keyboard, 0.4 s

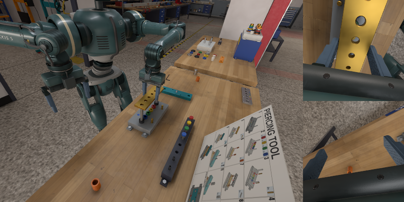R -271 343 425, -1 100 0, 68 1 74, 110. L 20 406 580, -1 100 -1, -89 0 46, 56. Base. Camera 549, 4 61 79, 100 -6 0

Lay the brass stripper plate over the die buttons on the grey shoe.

L> f10 x11
